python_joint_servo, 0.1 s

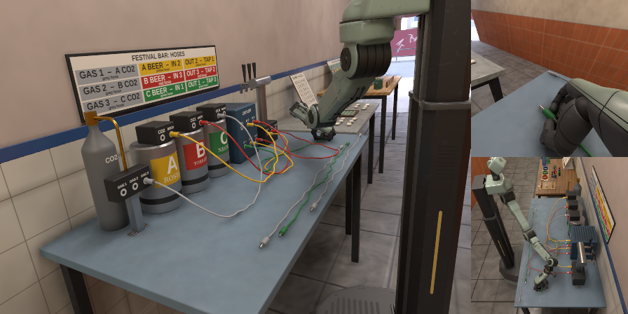R joints 65 50 41 -45 -86 122, 246 -737 798, 0 -44 -90, -100 -5 2, 7, tips 22 38 128, 24 76 131, 8 53 89, -14 49 80. Torso joints 540. Base. Camera 130 1064 1309, 32 -90 -31, -95 -31 -9
arm.servo_j([1.133, 0.873, 0.721, -0.780, -1.498, 2.131])
arm.gripper.move(0.007)
arm.move_thumb(0.022, 0.038, 0.128)
arm.move_index(0.024, 0.076, 0.131)
arm.move_middle(0.008, 0.053, 0.089)
arm.move_ring(-0.014, 0.049, 0.080)
torso.move(0.540)
base.move(0.000, 0.000, 0.000)

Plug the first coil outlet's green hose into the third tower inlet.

arm.servo_j([1.133, 0.876, 0.706, -0.781, -1.492, 2.138])
arm.gripper.move(0.008)
arm.move_thumb(0.022, 0.037, 0.129)
arm.move_ring(-0.013, 0.049, 0.079)
